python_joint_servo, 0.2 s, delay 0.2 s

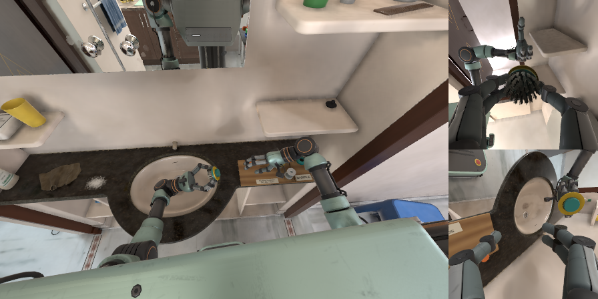R joints -1 24 104 71 -88 -74, 436 -179 991, 10 74 -67, 6 67 74, 68, tips 0 -46 146, 12 39 146, -12 39 147. L joints 9 -2 55 108 -98 145, 422 1 1011, 0 -93 37, 99 7 16, 39, tips 0 28 145, 12 -28 146, -12 -28 146. Torso joints 853. Base. Camera 125 -11 1604, 57 -8 -82, -14 -99 0
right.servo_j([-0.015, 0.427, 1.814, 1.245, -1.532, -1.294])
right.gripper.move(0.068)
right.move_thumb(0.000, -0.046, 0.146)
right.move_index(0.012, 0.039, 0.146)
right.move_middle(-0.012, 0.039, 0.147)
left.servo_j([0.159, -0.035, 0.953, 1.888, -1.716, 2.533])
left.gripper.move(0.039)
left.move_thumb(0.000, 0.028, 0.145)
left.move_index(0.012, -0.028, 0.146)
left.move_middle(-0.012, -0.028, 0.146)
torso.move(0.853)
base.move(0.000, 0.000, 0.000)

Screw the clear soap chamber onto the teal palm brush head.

right.servo_j([0.015, 0.533, 1.777, 1.065, -1.596, -1.278])
right.gripper.move(0.059)
right.move_thumb(0.000, -0.042, 0.146)
right.move_index(0.012, 0.036, 0.146)
right.move_middle(-0.012, 0.037, 0.147)
left.servo_j([0.159, -0.036, 0.955, 1.888, -1.716, 2.534])
left.gripper.move(0.024)
left.move_thumb(0.000, 0.004, 0.136)
left.move_index(0.012, -0.009, 0.140)
left.move_middle(-0.012, -0.008, 0.140)
